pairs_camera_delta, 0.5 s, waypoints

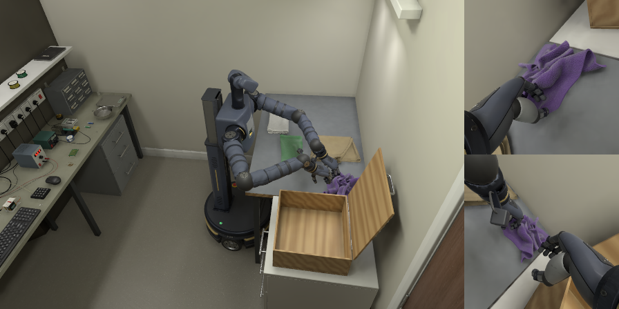R 478 139 1860, 13 73 68, 97 -23 6, 39, tips 15 20 124, 21 74 125, 4 74 125, -12 75 121, -28 77 109. L 580 129 2050, 7 75 66, -89 -25 38, 19, tips 15 -36 125, 21 -68 126, 4 -73 125, -13 -52 122, -28 -53 109. Base. Camera 1517, -7 -74 -67

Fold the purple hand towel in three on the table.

R: position x=+1 y=+0 z=+0 grip=+1 thumb thumb_x=+0 thumb_y=+0 thumb_z=+0 index index_x=+0 index_y=+0 index_z=+0 middle middle_x=+0 middle_y=+0 middle_z=+0 ring ring_x=+0 ring_y=+0 ring_z=+0 little little_x=+0 little_y=+0 little_z=+0 | L: position x=+0 y=+2 z=+3 rotation rx=+0.3 ry=-0.2 rz=+0.3 grip=-11 thumb thumb_x=+1 thumb_y=-9 thumb_z=-1 index index_x=-1 index_y=+3 index_z=-1 middle middle_x=+0 middle_y=+1 middle_z=+0 ring ring_x=+0 ring_y=-1 ring_z=+0 little little_x=-1 little_y=+0 little_z=+0 | base forward=+0 left=+0 turn_left=+0.0
